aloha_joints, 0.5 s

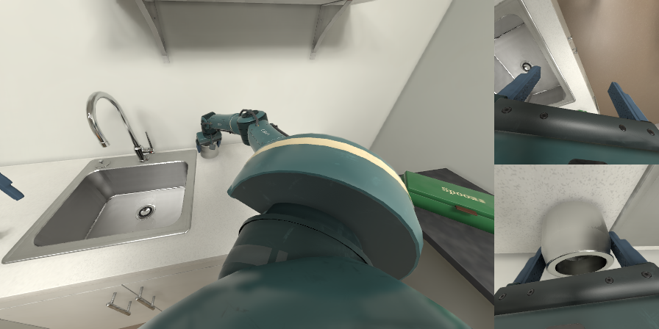R joints 74 57 -92 34 -88 48 -166, 561 -665 951, 37 -25 -89, 57 82 1, 94. L joints 113 5 -92 69 -68 98 -116, 480 -21 1233, 0 0 -100, 0 100 0, 110. Torso joints 495. Base. Head -65 39. Camera 65 -78 1434, 32 -71 -63, -91 -42 0
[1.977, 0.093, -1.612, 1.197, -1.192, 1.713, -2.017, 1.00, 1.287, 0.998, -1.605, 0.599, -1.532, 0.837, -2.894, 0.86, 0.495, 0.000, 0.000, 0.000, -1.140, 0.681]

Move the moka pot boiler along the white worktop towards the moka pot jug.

[1.977, 0.095, -1.612, 1.201, -1.192, 1.712, -2.015, 1.00, 1.330, 1.028, -1.615, 0.654, -1.564, 0.870, -2.861, 0.77, 0.495, 0.000, 0.000, 0.000, -1.140, 0.681]
